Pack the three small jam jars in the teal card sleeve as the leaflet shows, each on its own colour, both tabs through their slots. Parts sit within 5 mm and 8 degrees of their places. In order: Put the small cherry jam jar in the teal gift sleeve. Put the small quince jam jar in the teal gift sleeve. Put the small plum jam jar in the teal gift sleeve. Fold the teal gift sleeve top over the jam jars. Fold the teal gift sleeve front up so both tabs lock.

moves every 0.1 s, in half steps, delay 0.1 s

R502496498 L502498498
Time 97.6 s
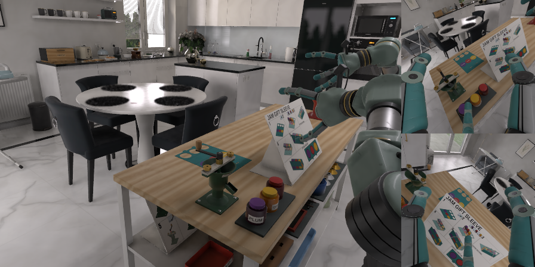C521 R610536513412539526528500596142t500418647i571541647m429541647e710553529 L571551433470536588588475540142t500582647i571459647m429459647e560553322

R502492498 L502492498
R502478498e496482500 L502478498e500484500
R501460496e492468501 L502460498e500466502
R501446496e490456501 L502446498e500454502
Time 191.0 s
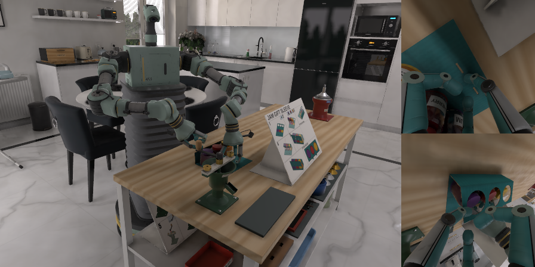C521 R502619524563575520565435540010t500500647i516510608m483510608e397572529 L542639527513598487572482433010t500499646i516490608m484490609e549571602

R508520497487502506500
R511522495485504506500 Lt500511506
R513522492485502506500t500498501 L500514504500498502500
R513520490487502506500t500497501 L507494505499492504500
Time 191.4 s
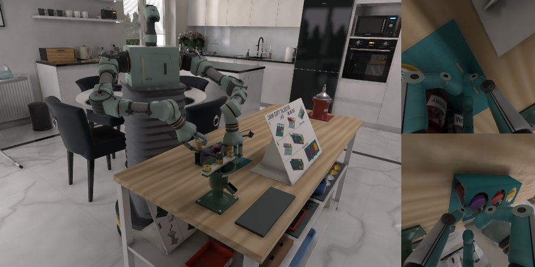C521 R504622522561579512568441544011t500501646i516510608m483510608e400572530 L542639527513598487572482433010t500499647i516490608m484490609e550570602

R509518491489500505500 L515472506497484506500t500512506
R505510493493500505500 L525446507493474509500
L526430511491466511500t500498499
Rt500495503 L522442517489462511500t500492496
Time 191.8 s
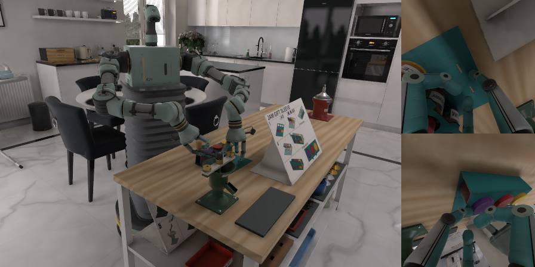C521 R506625520558581508569445547011t500502645i516510608m483510608e402572530 L545634527510599486580483442016t500510652i516490608m484490609e552569604

Rt500495503 L519466524492460513500t500491495
Rt500495503 L517486526492460513500t500494496
L517492524492458513500t500497498
Rt500495503 L515492524492458515500
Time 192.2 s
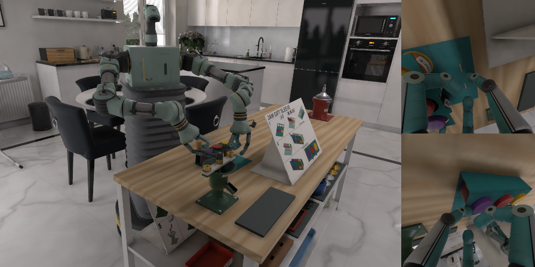C521 R506625521558581508569446547010t500501646i516510608m483510608e402572530 L549628531506598482594488468010t500500647i516490608m484490609e558568612

L515492524492460515500
L515492526492460515500
L513492527494460515500
L513492527494460517500
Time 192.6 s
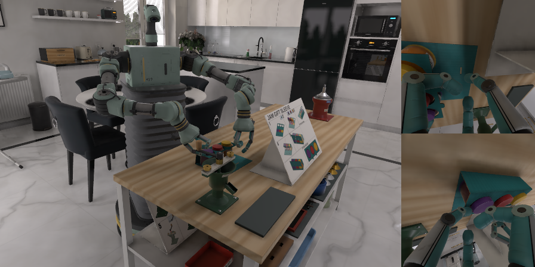C521 R506625521558581508569446547010t500500647i516510608m483510608e402572530 L552627535502598479600496491009t500500647i516490608m484490609e560570617

L515492526494460517500
L515492526494460517500
L515494526494460517500
L513494525494462517500
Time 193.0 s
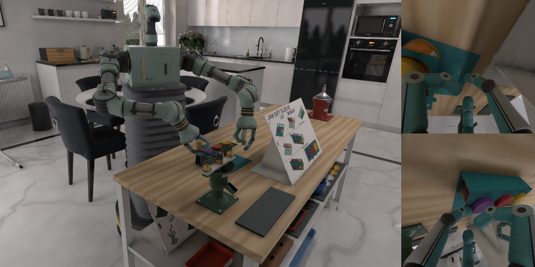C521 R506625521558581508569446547010t500500647i516510608m483510608e402572530 L555626540497597474598508520009t500500647i516490608m484490609e564573626

L515492524496462519500
Rt500497501 L513492525496462519500
L515492526496460519500
L513494527496460519500
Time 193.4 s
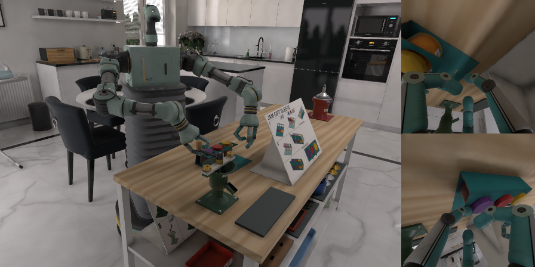C521 R506625521558581508569446547010t500500647i516510608m483510608e402572530 L558625544493595470588520542009t500500647i516490608m484490609e565576632

L513492527499462520500
L513492525499464520500
Rt500497502 L513492523498466518500
L510494519500472514500
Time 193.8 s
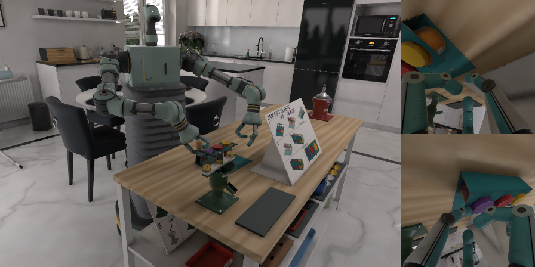C521 R506625521558581508569446547010t500500647i516510608m483510608e402572530 L561624549488594467573531561009t500500647i516490608m484490609e566578638

L505494511499480510500
L501496506
hold
hold
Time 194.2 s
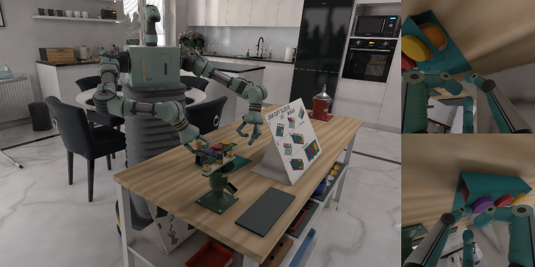C521 R506625521558581508569446547010t500500647i516510608m483510608e402572530 L562624550487593466566534567009t500500647i516490608m484490609e566578640

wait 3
L496496500
Rt500497501
hold
hold
R494498503 L498504498498494498500
R493500505500502500500 L501512494498488498500
R493506505 L505524489496480499500
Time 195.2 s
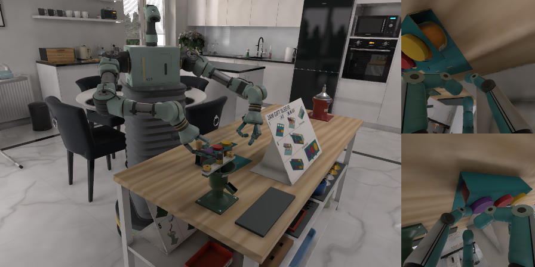C521 R505625521558581508570446547010t500500646i516510608m483510608e402572530 L562625550488593465564534569009t500500647i516490608m484490609e566579641

R494512503t500497502 L506530487494472499500e479536495
R496516500 L508536485492468499500
R496518502t500496503 L508538485490466499500
Rt500494504 L510540485490468499500
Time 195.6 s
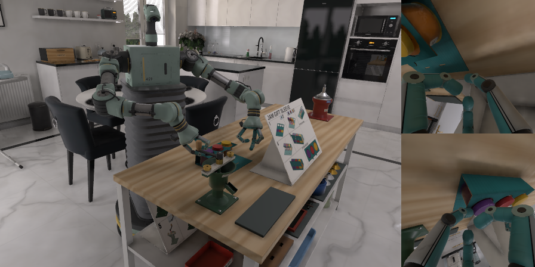C521 R505626521558581507570446547012t500504645i516510608m483510608e401572530 L564631547495592460552537577009t500500647i516490608m484490609e563584641

Rt500492505 L508542485492472499500
L505540489494482499500
Rt500490506 L499536494
R501510506t500489506 L498522498
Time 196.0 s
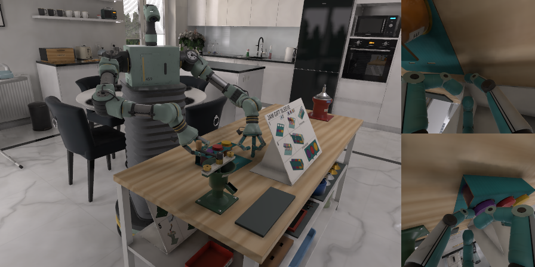C521 R504627521558581507570445547014t500506644i516510608m483510608e401573530 L565638544501589455540540582009t500500647i516490608m484490609e559591641

Rt500488507 L496508499
Rt500487507 L491502493
Rt500486507 L484500486
L482500482t500502501
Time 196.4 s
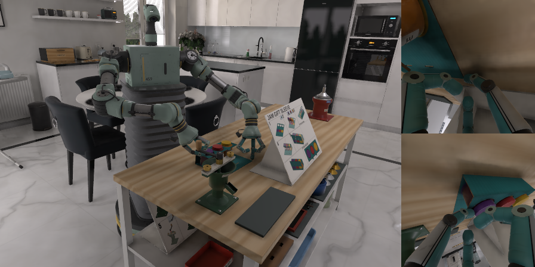C521 R505627521558581507570445547013t500505644i516510608m483510608e401573530 L565640543502589455540541582010t500499646i516490608m484490609e558593640

Rt500485507 L482500482
Rt500484507
Rt500484508 L487502490t500500501
Rt500483508 L489500491
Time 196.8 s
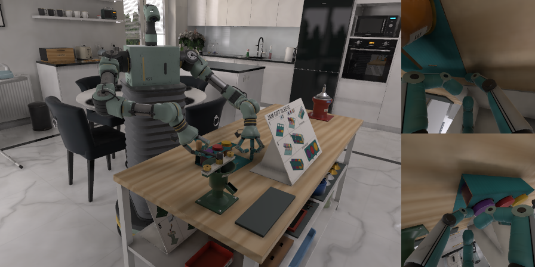C521 R505626521558581507570446547012t500503645i516510608m483510608e401573530 L563640542503589455539540583011t500502647i516490608m484490609e557593638

Rt500483508 L489496491
Rt500482508 L489494493t500497499
L489492495
Rt500481508
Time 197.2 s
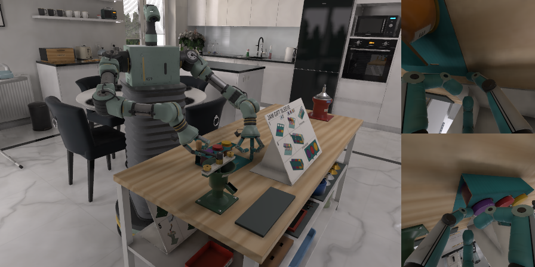C521 R505626521559581507570445547011t500503645i516510608m483510608e401573530 L563639541503589455539540583013t500505649i516490608m484490609e557592637

Lt500494497
Rt500480508 Lt500492496
hold
Rt500480508 Lt500491495
Rt500479509 Lt500490495
L492492497t500489494
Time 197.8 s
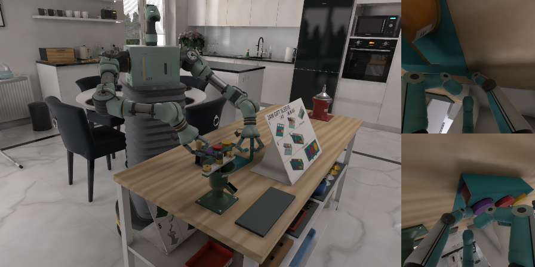C521 R505626521559581507569445547011t500502645i516510608m483510608e401573530 L563638541503589455540540583013t500505650i516490608m484490609e557592637

Rt500479509 L489490495t500488493
L489488495t500488493
Rt500479509 L489488495t500488493
Lt500488492
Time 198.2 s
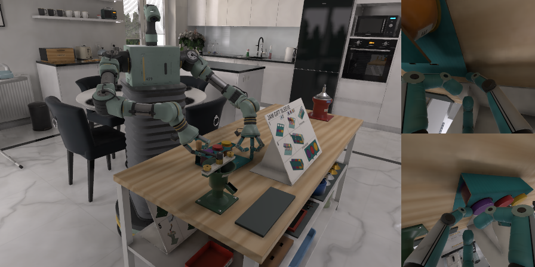C521 R505626521559581507569445547010t500501646i516510608m483510608e401572530 L563638541503590456539540583011t500503648i516490608m484490609e558592637

Rt500479509 Lt500488492
Rt500479508
hold
Rt500479508 L487494494t500490494
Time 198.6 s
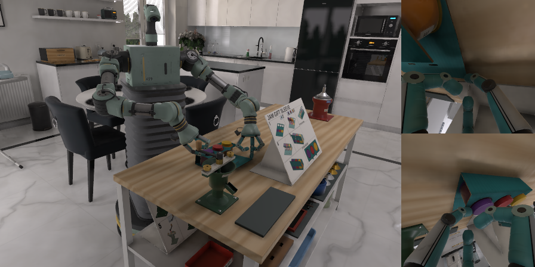C521 R505626521559581507569445547010t500500647i516510608m483510608e401572530 L563637541503590456539540583009t500500646i516490608m484490609e558591637

hold
Rt500478509 L485492496
L485490496
L485488496
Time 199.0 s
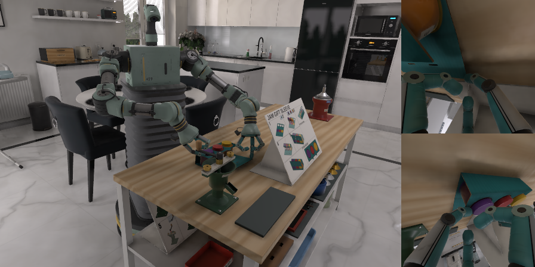C521 R505626521559581507569445547010t500500646i516510608m483510608e401572530 L563637541503590456539540583009t500500646i516490608m484490609e558591637

L494488497t500499500
R494520503500500502500 L500490500t500507505
L500494502t500508505
Lt500506503
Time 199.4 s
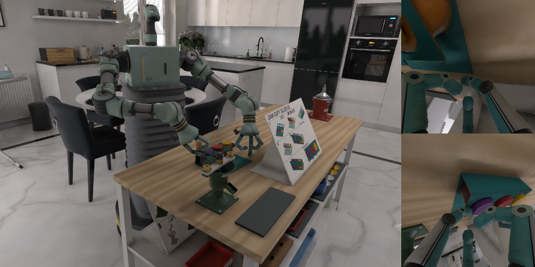C521 R505626521559580507569445547010t500501647i516510608m483510608e401572530 L561635541502589455540541582014t500494643i516490608m484490609e558591637

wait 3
Rt500477508
L500498500
hold
hold
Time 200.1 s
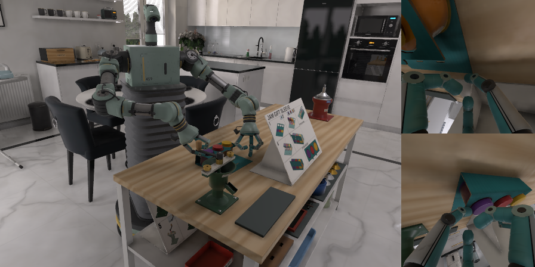C521 R505626521559580507569445547010t500500646i516510608m483510608e401573530 L562635541502589455540541582010t500500646i516490608m484490609e558591637

hold
R496518502 L495500491506504501500
R496514502 L490500481511508505500e501478460
R496512502 L482500472517512508500e501466441
R494510503 L480500470519514508500e497462432
